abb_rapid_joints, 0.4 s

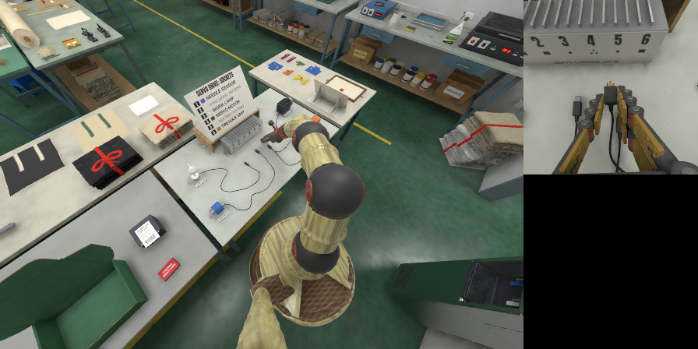R joints 22 24 76 37 -116 -30 -102, 758 -154 71, 55 27 -79, 44 -90 0, 21. Torso joints 318. Base. Camera 41 164 992, 45 -18 -87, -38 -93 0
MoveAbsJ [21.8,24.3,76.2,37.3,-115.7,-30.3,-101.6], vmax, fine, tool0;
g_MoveTo 21.0;
Set_torso [318.2];
Set_base [0.0,0.0,0.0];

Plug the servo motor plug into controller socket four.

MoveAbsJ [16.3,26.2,74.0,37.5,-114.1,-26.6,-97.6], vmax, fine, tool0;
g_MoveTo 0.0;
Set_base [0.0,0.1,0.0];
